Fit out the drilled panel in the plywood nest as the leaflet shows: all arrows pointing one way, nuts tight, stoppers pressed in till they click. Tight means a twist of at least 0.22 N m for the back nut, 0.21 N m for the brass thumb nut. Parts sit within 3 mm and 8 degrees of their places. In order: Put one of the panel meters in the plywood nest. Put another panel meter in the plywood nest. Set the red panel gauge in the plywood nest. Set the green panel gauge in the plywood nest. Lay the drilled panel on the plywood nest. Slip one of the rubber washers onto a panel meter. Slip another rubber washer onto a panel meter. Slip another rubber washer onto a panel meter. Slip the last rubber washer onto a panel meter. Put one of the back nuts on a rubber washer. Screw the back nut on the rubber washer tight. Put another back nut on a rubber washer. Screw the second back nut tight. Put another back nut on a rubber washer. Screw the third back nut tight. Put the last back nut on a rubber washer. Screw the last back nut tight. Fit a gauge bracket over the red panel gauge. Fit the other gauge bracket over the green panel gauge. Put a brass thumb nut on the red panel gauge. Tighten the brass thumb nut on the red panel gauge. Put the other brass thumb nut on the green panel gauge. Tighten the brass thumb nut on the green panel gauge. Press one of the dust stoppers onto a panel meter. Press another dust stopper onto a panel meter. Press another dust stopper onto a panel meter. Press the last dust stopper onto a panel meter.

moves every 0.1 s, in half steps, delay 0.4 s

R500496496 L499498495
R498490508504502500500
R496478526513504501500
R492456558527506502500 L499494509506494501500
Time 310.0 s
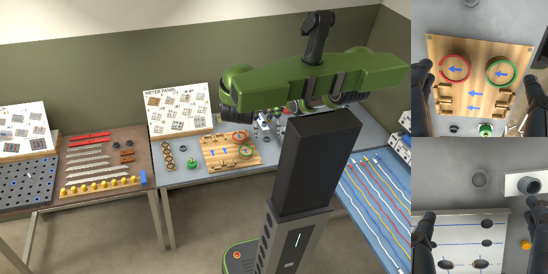C542 R604824627500600500476500597126t500425646i512574647m488574647e619738565 L566813610500600500524500403126t500575645i512426647m488426647e544729547

R489434591540510503500 L499488530516486505500
R488412616552516503500 L485470556529468514500
R490396628558520504500 L468446579540446526500
R493382626561524503500 L442418579544422535500
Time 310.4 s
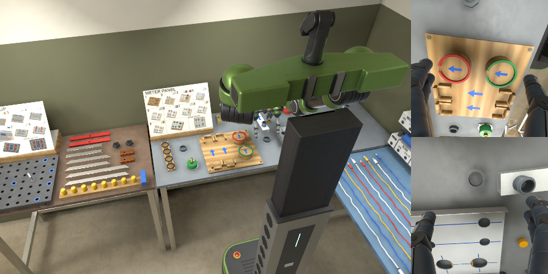C542 R604823630500600503478497597126t500425646i512574647m488574647e619738565 L566813610500600500524500403126t500575645i512426647m488426647e544729547

R497370619560526505500 L419396566543406541500
R508358602558534504500 L400382541538394541500
R518346585555544505500 L389376519536388537500
R536350558549562503500 L384380497535384532500
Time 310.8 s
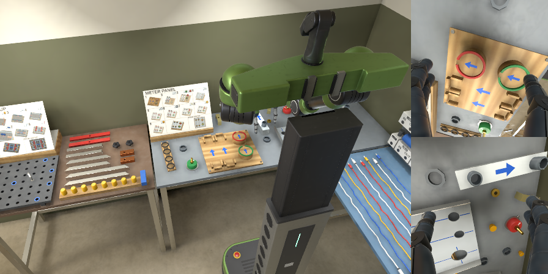C542 R602809649500595530486470594126t500425646i512574647m488574647e619738565 L564809620490598514541517410126t500575645i512426647m488426647e544731545

R555364532542584504500 L379384480534382525500
R574398509535602507500 L381392474536380519500
R586438495530614508500 L383400473540380512500
R596472487527618513500 L387408475543382506500
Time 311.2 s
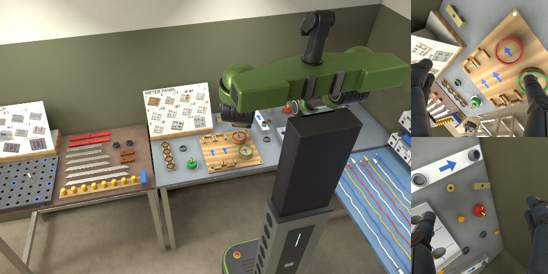C542 R604787666507582557504443582126t500425646i512574647m488574647e620739564 L548790628458589519575545451126t500575645i512426647m488426647e541737541

R601490485528620516500 L387414475547384502500
R609494485529618522500 L386420477549386499500
R616490487532618524500 L383424478551386495500
R628480487537616528500 L378428479552388494500
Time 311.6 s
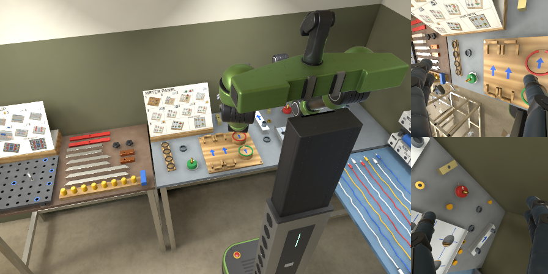C542 R616771669537571560545430555126t500425646i512574647m488574647e621740563 L528773624443582503581556515126t500575645i512426647m488426647e536741537

R637468492542614531500 L370432480556390491500
R647456494547610535500 L369436481557398494500
R657444497551606535500 L373442483554408495500
R663434496553600536500 L392452486545428499500
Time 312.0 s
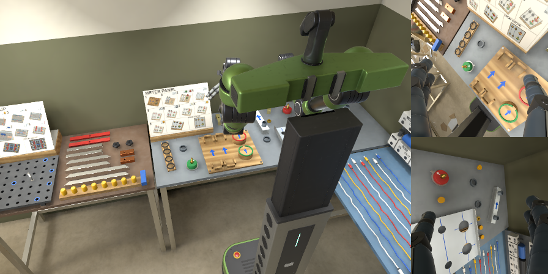C542 R634770667562569537573432504126t500425646i512574647m488574647e624741563 L510761621447584489553543573126t500575645i512426647m488426647e530743535

R667426496556594535500 L417464488532448500500
R658426495554582530500 L445478491520470502500
R643428493550568525500
R613440492539550516500
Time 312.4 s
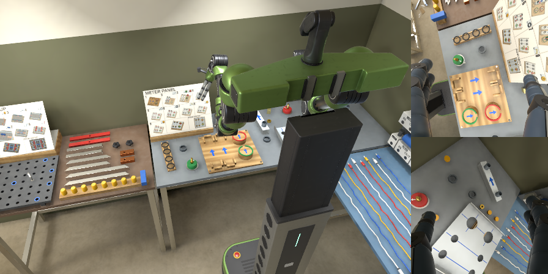C542 R658763666565574516568453444126t500425646i512574647m488574647e633741564 L490751618457590488504515599126t500575645i512426647m488426647e522744534

R583452493529534510500
R551468493519520504500 L498498496
R526482495
hold
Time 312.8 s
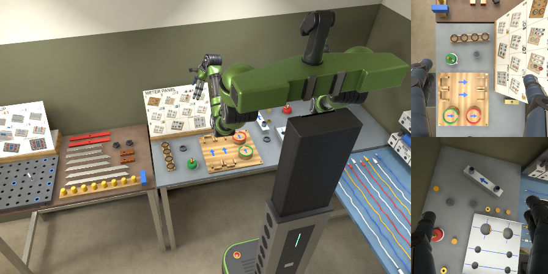C542 R683752665557581511540484410126t500425646i512574647m488574647e644739565 L481748617459591491487504599126t500575645i512426647m488426647e518744533

hold
hold
hold
hold
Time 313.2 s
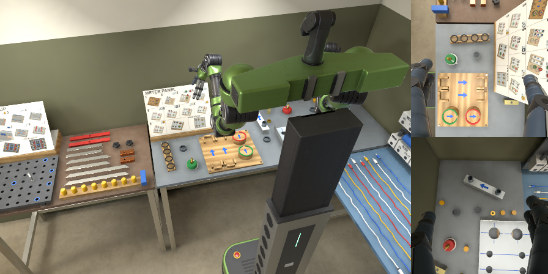C542 R691748665556582513529495405126t500425646i512574647m488574647e649739565 L481747617459591491487504599126t500575645i512426647m488426647e518744533

R498496496
R496496495 L499498495
R497494494 L497498494
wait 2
R498498496
hold
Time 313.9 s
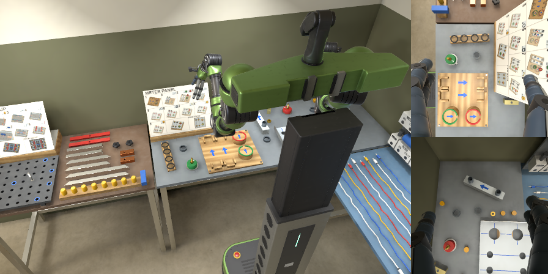C542 R691748665556582513529495404126t500425646i512574647m488574647e649739564 L481747617459591491487504599126t500575645i512426647m488426647e518744533

hold
R506512482499492502500t500508500i500492500m500492500 L490504478501496498500
R514528464497484505500t500512500i500488500m500488500 L480510456500492496500
R530556434494470510500t500511500i500489500m500489500 L460522418502488492500
R542576409492460514500t500510499i500490499m500490499 L444530386503484488500
R550594390488450516500t500511500i500489500m500489500 L433538361505480484500
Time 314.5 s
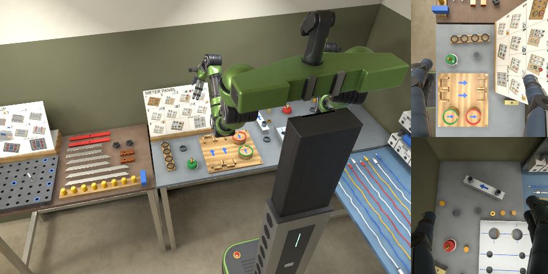C542 R691747665556582513529495404126t500425646i512574647m488574647e648739564 L481747617459591491487504599126t500575645i512426647m488426647e518744533

R553602383488446516500t500511500i500489500m500489500 L429540349505478484500
R554608381486444515500t500512500i500488500m500488500 L426544345505476484500
R555610382485444514500t500511500i500489500m500489500 L424544344505476484500
R555610382483444513500t500500499i500500499m500500499 L425544347506476485500
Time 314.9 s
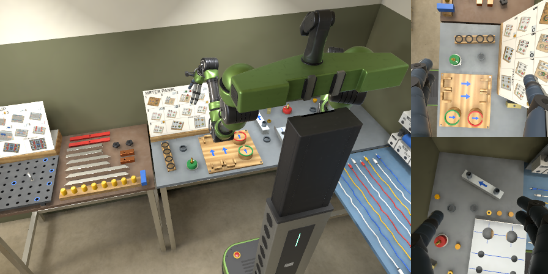C542 R694753659552584516539494408107t500437646i512561647m488561647e651745557 L478749610461592490483504598126t500575645i512426647m488426647e516749527

R555610382481444512500t500509500i500493500m500493500 L426544345506476485500
R555610382480444511500t500503500i500497500m500497500 L426544345506476485500
R554608384479444508500t500505500i500495500m500495500 L425544343506476485500
R549598392480448507500t500511498i500491499m500491499 L425544343508476486500
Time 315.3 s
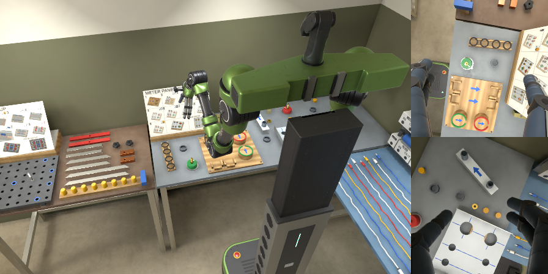C542 R703772639537590524567492426075t500453646i512546647m488546647e656753541 L465757583472595489470502595126t500575645i512426647m488426647e512757510

R542588404483454506500t500523496i500483498m500483498 L426544345508476486500
R532566426485464505500t500499500i500500501m500500501 L426544345508476486500
R521548448489476503500i500506501m500506501 L426544345510476487500
R513526470495486501500i500508501 L426544345510476487500
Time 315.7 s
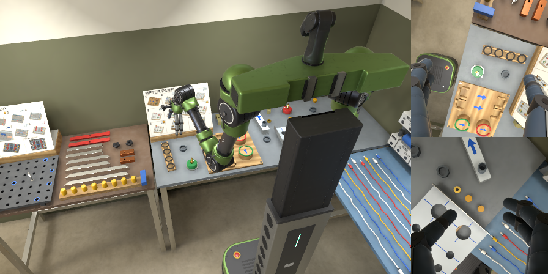C542 R712790620524594524587490451067t500458646i512542647m488542647e661755533 L453764559482598490458502591126t500575645i512426647m488426647e512762494

L428544346510476487500
L433540357509478489500
L442536373508482491500
L455528402506486494500
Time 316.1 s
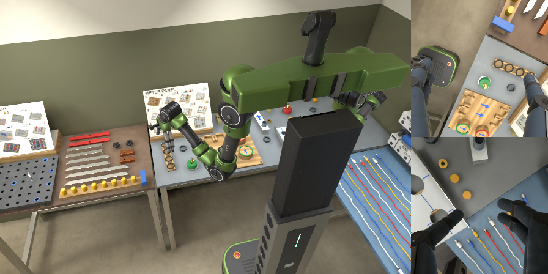C542 R718802607517596521596490473054t500464645i512536647m488536647e664755530 L442771535491599493447501585126t500575645i512426647m488426647e515764483

L467518430505490496500
L480510458
hold
hold
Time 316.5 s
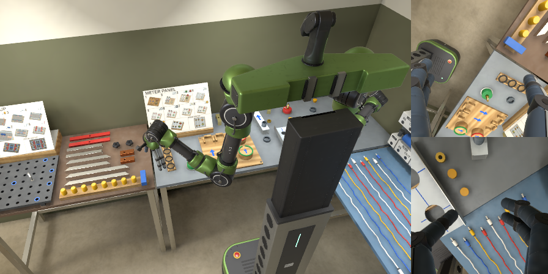C542 R719804606516597520596489475062t500460645i512539647m488540647e665755530 L431778512498600498437500577126t500575645i512426647m488426647e515764478

hold
hold
hold
hold
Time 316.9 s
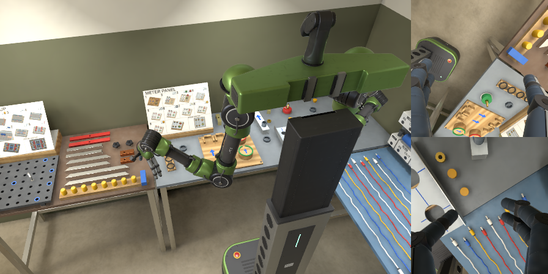C542 R719804606516597520596489475062t500460645i512539647m488540647e665755530 L427780504500600500433500575126t500575645i512426647m488426647e514764477

B505496500
B515490500
B526483500
B535477500
L506498513497500501500 B543471500
B550467500
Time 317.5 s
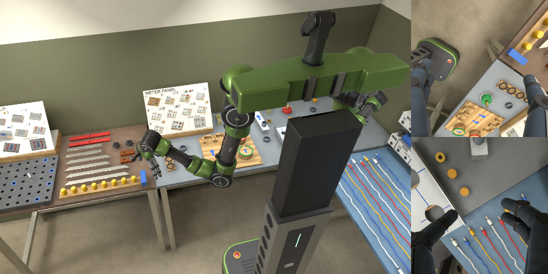C542 R719804606516597520596489475062t500460645i512539647m488540647e665755531 L427780504500600500433500575126t500575645i512426647m488426647e514764478

B554464500
B555463500
B554464500
L499500495 B552466500
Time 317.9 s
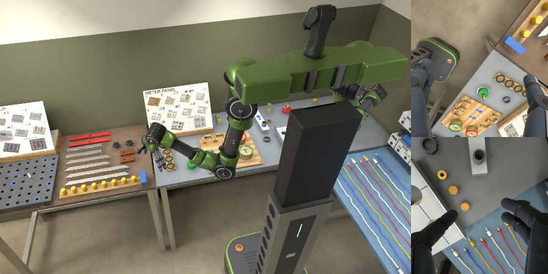C542 R724803621516597520596489475062t500460645i512539647m488540647e671755546 L432781519500600500433500575126t500575645i512426647m488426647e520764493

B547469499
B540473499
B531479500
B521486501
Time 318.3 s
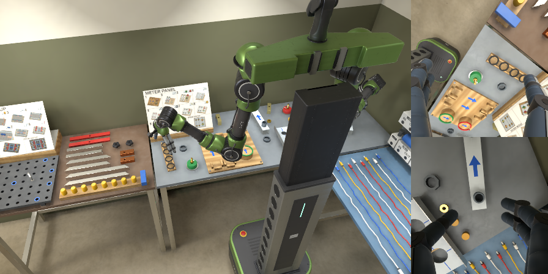C542 R734804648516597520596489475062t500460645i512539647m488540647e680755572 L443780546500600499433500575126t500575645i512426647m488426647e529764519

B511493500
hold
hold
hold
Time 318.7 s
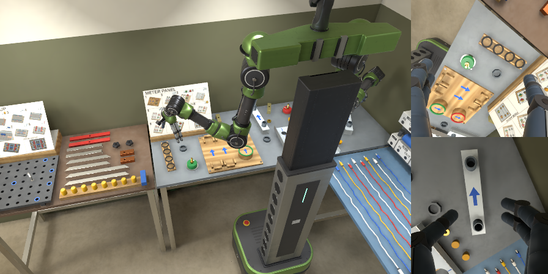C542 R741805668516597520596489475062t500460645i512539647m488540647e687755591 L450780566500600499433501575126t500575645i512426647m488426647e536764539

hold
hold
hold
hold
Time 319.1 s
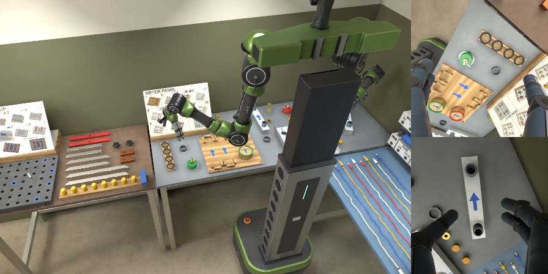C542 R742804670516597520596489475062t500460645i512539647m488540647e688755594 L450780568500600500433500575126t500575645i512426647m488426647e537764542

hold
hold
hold
hold
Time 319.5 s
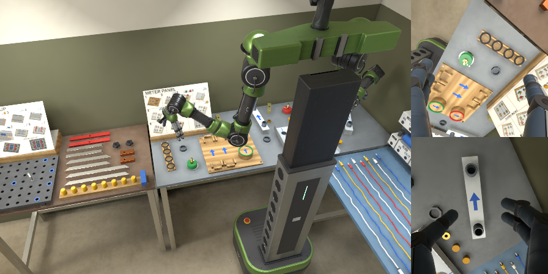C542 R742804670516597520596489475062t500460645i512539647m488540647e689755595 L451780569500600499433500575126t500575645i512426647m488426647e537764542

hold
hold
R501504498 L501504498
R499516497e500518500 L499518497e500518500
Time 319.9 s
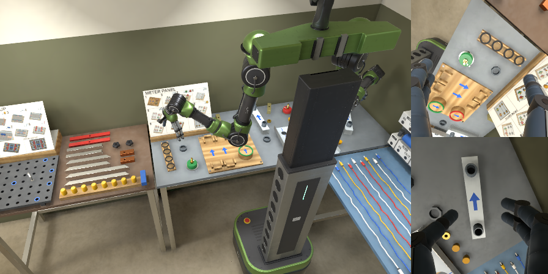C542 R742804670516597520596489475062t500460645i512539647m488540647e689755595 L450780568500600500433500575126t500575645i512426647m488426647e537764542

R500534496e500536500 L500536496e500536500
R499552497e500552500 L499554497e500552500
R499566497e500558500 L499568497e505558499
R500564500e500558500 L499566497e503558499
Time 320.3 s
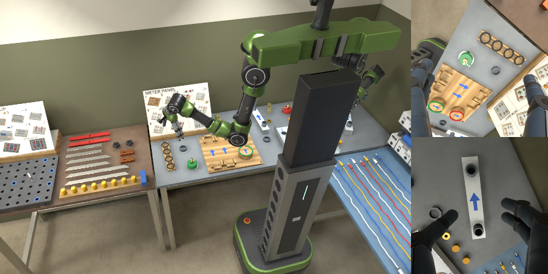C542 R742804670516597520596489475062t500460645i512539647m488540647e689755595 L451781569500600500433500575126t500575645i512426647m488426647e537764542

R500562500e500558500 L501564498e503558499
R501556498e500558500 L499558497e500558500
R499556497e500558500 L499556497e500558500
R499554497e500558500 L499556497e500558500
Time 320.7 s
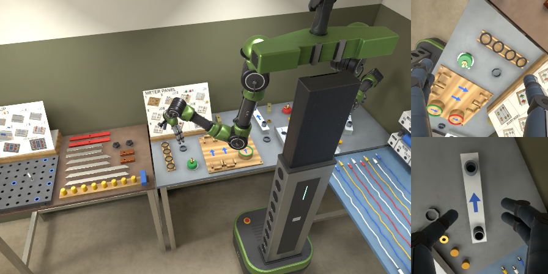C542 R742811670516597520596489475062t500460645i512539647m488540647e688761595 L450788568500600500433500575126t500575645i512426647m488426647e538771542

R499550497e500558500 L499550497e497558501
R499538497e500552500 L501538498e495552501
hold
hold
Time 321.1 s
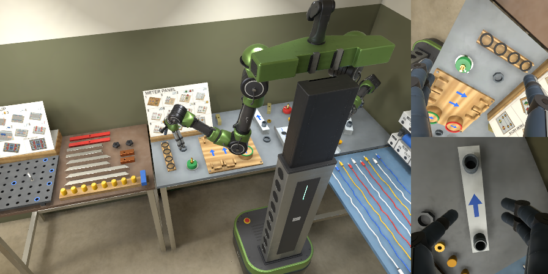C542 R742821670516597520596489475062t500460645i512539647m488540647e688771595 L450798568500600500433500575126t500575645i512426647m488426647e538780542

L499502497
hold
L499502497
hold
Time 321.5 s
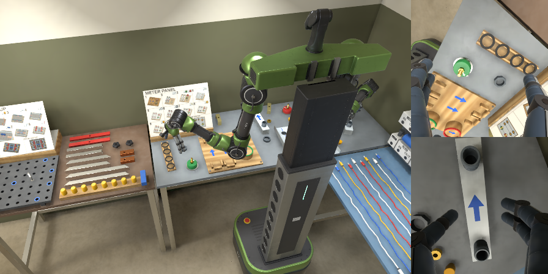C542 R742828670516597520596489475062t500460645i512539647m488540647e688779595 L451805568500600500433500575126t500575645i512426647m488426647e538788542

hold
R498506499495500504500
R499516497488500509500
R499536497475500518500
R498556496466500526500
R498568496469500526500
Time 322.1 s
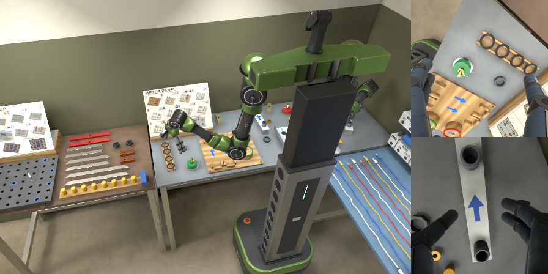C542 R742829670516597520596489475062t500460645i512539647m488540647e688780595 L451805568500600500433500575126t500575645i512426647m488426647e537788542

R498576496478500517500
R499568495
R499552495
R499532495499500502500
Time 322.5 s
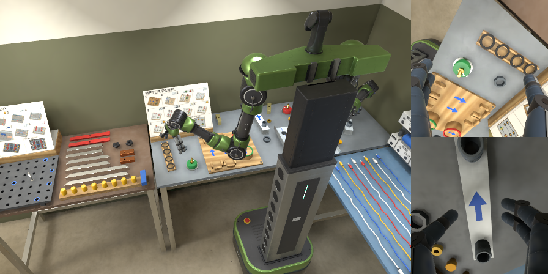C542 R742835670506600507597496476062t500460645i512539647m488540647e693776599 L450805568500600500433500575126t500575645i512426647m488426647e537789542

hold
hold
hold
hold
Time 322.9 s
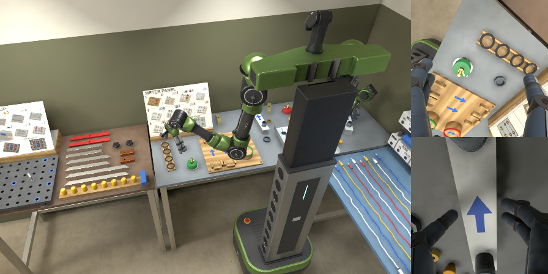C542 R741845669500600500597500476062t500460645i512539647m488540647e698770605 L451805568500600500433500575126t500575645i512426647m488426647e537789542

R498498499
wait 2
R500498500
hold
R500498500
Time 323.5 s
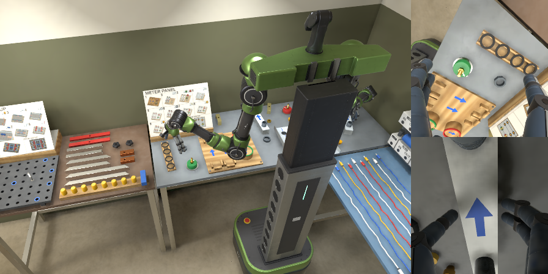C542 R741847669500600500597500476062t500460645i512539647m488540647e699770606 L451805568500600500433500575126t500575645i512426647m488426647e538789542

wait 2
Rt500506500i500494500m500494500
Rt500512500i500488500m500488500
Rt500512500i500488500m500488500
Rt500506499i500495499m500495499
Rt500515496i500487497m500488497
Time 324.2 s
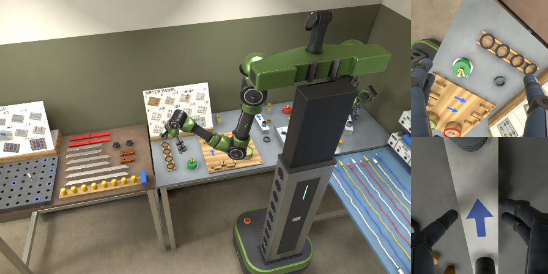C542 R741847669500600500597500476062t500460645i512539647m488539647e699770606 L451805568500600500433500575126t500575645i512426647m488426647e538789542

Rt500527490i500478493m500479494
R498496499504500498500t500532487i500474492m500474492
R499488497511500490500t500530487m500475492
R498472496522500483500t500531488i500473492m500474492
R496448495535500472500t500530488i500473491
R495418493545500466500
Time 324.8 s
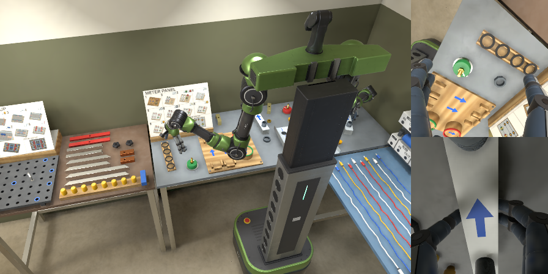C542 R741847669500600500597500476042t500470645i512530647m488530646e699770606 L451805568500600500433500575126t500575645i512426647m488426647e538789542

R491376492539500469500
R480352495528498479500t500529489i500474491m500475492
R439368508515496490500
R393410521509492501500
